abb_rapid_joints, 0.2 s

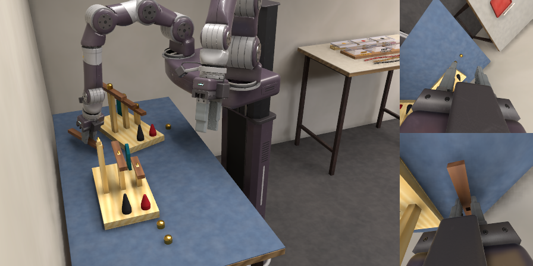R joints 3 59 23 92 -95 19 -11, 442 -284 49, 10 -33 -94, 98 21 3, 23. L joints 35 1 15 124 -2 21 77, 352 393 361, 27 20 -94, 90 31 32, 46. Torso joints 812. Base. Camera 901 1131 845, -51 -71 -48, -81 58 -1
T_ROB_R: MoveAbsJ [3.5,58.9,22.9,92.5,-94.6,18.9,-11.4], vmax, fine, tool0;
T_ROB_R: g_MoveTo 23.1;
T_ROB_L: MoveAbsJ [34.7,1.0,14.9,124.0,-1.6,20.6,76.5], vmax, fine, tool0;
T_ROB_L: g_MoveTo 45.9;
Set_torso [811.8];
Set_base [0.0,0.0,0.0];

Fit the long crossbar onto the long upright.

T_ROB_R: MoveAbsJ [2.2,55.7,20.9,95.3,-86.3,19.9,-8.8], vmax, fine, tool0;
T_ROB_R: g_MoveTo 0.2;
Set_base [-0.2,0.3,0.0];
